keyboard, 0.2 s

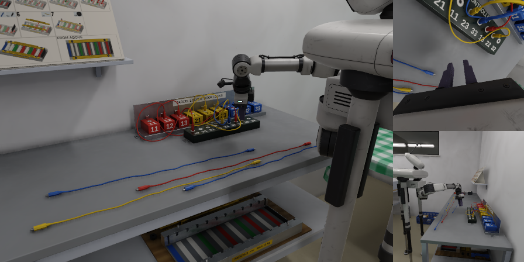R 186 392 1194, 12 94 33, 23 -35 91, 24. Base. Camera 511, 0 36 93, 100 0 0

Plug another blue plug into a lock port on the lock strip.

> a4 f5 s17 k2 q4 l6
